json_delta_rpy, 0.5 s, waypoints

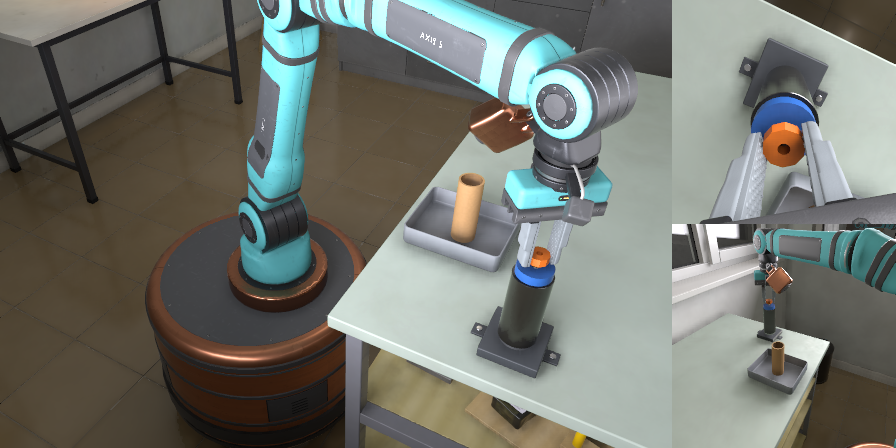R 662 -368 176, 0 0 -100, -87 -50 0, 27. Camera 643 -1002 686, -30 72 -62, 93 38 -1

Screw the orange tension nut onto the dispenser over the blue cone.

{"arm": {"position": {"x": 0.8, "y": 0.0, "z": -1.6}, "rotation": {"roll": 0.0, "pitch": 0.1, "yaw": -72.7}, "grip": 0.14}}
